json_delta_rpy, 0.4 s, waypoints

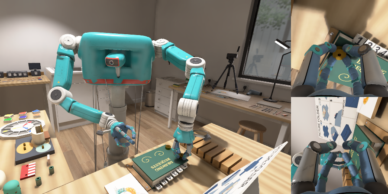R 499 38 109, 88 48 -3, -33 55 -77, 20, tips 0 -17 123, 17 0 123, 0 17 123, -17 0 123. L 549 253 56, 0 0 -100, 98 18 0, 21, tips 0 17 123, 17 0 123, 0 -17 123, -17 0 123. Base. Camera 1086 -28 477, -94 20 -29, 19 98 5

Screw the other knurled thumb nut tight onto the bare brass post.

{"right": {"position": {"x": -0.4, "y": -0.2, "z": 0.3}, "thumb": {"thumb_x": 0.0, "thumb_y": -0.1, "thumb_z": -0.4}, "index": {"index_x": 0.1, "index_y": 0.0, "index_z": 0.0}, "middle": {"middle_x": 0.0, "middle_y": -0.4, "middle_z": -0.6}, "ring": {"ring_x": -0.1, "ring_y": 0.0, "ring_z": 0.0}}, "left": {"position": {"x": -0.2, "y": -0.4, "z": 1.5}, "rotation": {"roll": 0.0, "pitch": 0.2, "yaw": 6.5}, "grip": 0.23, "thumb": {"thumb_x": 0.0, "thumb_y": 4.6, "thumb_z": -0.2}, "index": {"index_x": 4.5, "index_y": 0.0, "index_z": -0.2}, "middle": {"middle_x": 0.0, "middle_y": -4.9, "middle_z": -0.2}, "ring": {"ring_x": -4.6, "ring_y": 0.0, "ring_z": -0.2}}}
